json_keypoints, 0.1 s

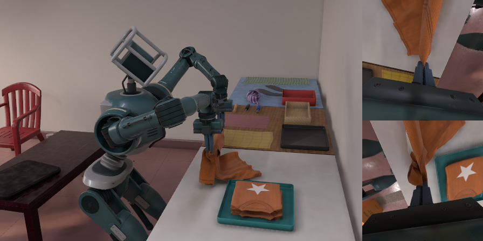R 369 -57 172, 5 1 -100, 100 0 5, 4. L 367 238 171, 5 -1 -100, -100 0 -5, 3. Base. Camera 668 -1529 781, -26 92 -31, 97 26 -3
{"right": {"points": [362.5, -58.0, 291.6, 357.2, -57.4, 171.1, 380.7, -57.3, 172.4]}, "left": {"points": [360.8, 239.3, 291.2, 355.5, 238.3, 170.8, 378.5, 238.3, 172.0]}, "base": [0.0, 0.0, 0.000]}

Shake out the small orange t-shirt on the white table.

{"right": {"points": [355.6, -49.6, 270.6, 349.1, -49.2, 150.3, 369.3, -49.1, 150.9]}, "left": {"points": [353.2, 247.8, 270.4, 347.3, 247.3, 150.1, 367.6, 247.2, 150.8]}, "base": [-0.1, 0.0, 0.000]}
